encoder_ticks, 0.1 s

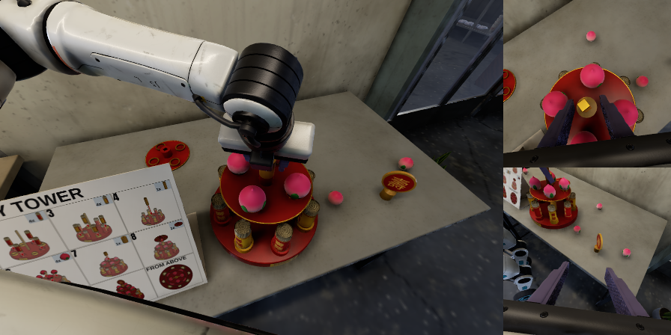R joints 49 101 -44 78 -40 87 -78, 388 -511 293, 35 61 -72, 87 -50 0, 70. L joints 104 22 -95 121 -106 88 99, 436 42 214, 45 0 -89, 0 -100 0, 49. Torso joints 379. Base. Head 12 50. Camera 145 16 544, 63 13 -77, 21 -98 0
2601,3198,1543,2935,1589,3043,1156,70,3228,2303,969,3421,846,3048,3176,49,379,0,0,2048,2184,2617

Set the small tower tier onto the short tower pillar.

2601,3198,1542,2935,1590,3043,1155,70,3241,2304,984,3417,866,3057,3168,49,379,0,0,2048,2184,2617
